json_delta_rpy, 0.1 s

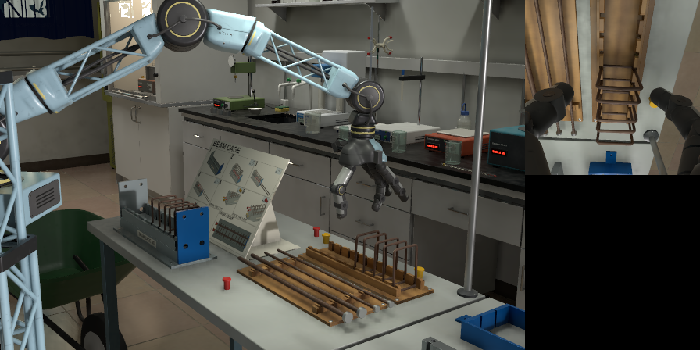R 376 -811 175, 1 1 -100, 68 -73 0, 89, tips 0 -57 176, 30 124 157, 0 55 178, -30 124 157. Base. Camera -1214 -828 621, 96 16 -23, 16 -99 0

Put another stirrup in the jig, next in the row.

{"arm": {"position": {"x": -1.5, "y": -6.0, "z": -15.9}}}
